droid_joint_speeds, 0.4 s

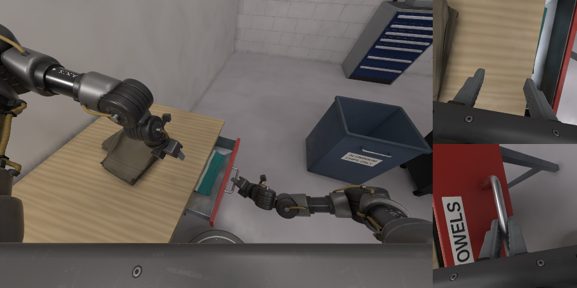R joints 36 38 -101 105 24 -36 -62, 443 -96 692, 62 49 -61, -22 -64 -74, 12. L joints 108 28 -114 133 -65 -14 -11, 443 165 944, 25 -11 -96, -40 -91 0, 60. Torso joints 727. Base. Head 0 52. Camera 124 -1 1416, 62 0 -79, 0 -100 0

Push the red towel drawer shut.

[0.03, -0.25, 0.07, -0.15, -0.11, -0.12, 0.06, 0.93, 0.00, 0.00, 0.00, 0.00, 0.00, 0.00, 0.00, 0.45, 0.000, 0.000, 0.000, 0.000, 0.00, 0.00]
